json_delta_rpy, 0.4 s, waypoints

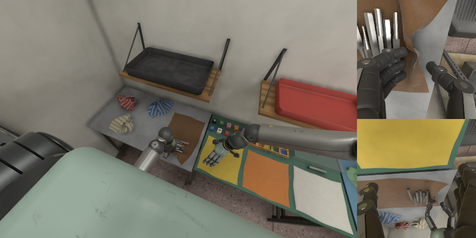R 462 -42 107, 0 34 -94, -100 0 0, 126, tips 0 -75 145, 23 74 147, 0 74 147, -23 74 147. L 388 205 46, 3 0 -100, -100 0 -3, 32, tips 0 25 145, 23 -24 146, 0 -24 147, -23 -24 147. Base. Head 23 54. Camera 121 28 846, 53 23 -81, 39 -92 0

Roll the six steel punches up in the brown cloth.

{"right": {"position": {"x": 0.0, "y": 0.1, "z": 0.0}}, "left": {"position": {"x": 18.4, "y": 77.1, "z": 5.3}, "grip": 0.25, "thumb": {"thumb_x": 0.0, "thumb_y": 0.0, "thumb_z": 0.1}, "index": {"index_x": 0.0, "index_y": -0.3, "index_z": 0.0}, "middle": {"middle_x": 0.0, "middle_y": 0.3, "middle_z": 0.0}, "ring": {"ring_x": 0.0, "ring_y": -0.4, "ring_z": 0.1}}, "head": {"pan": -0.1, "tilt": -0.1}}
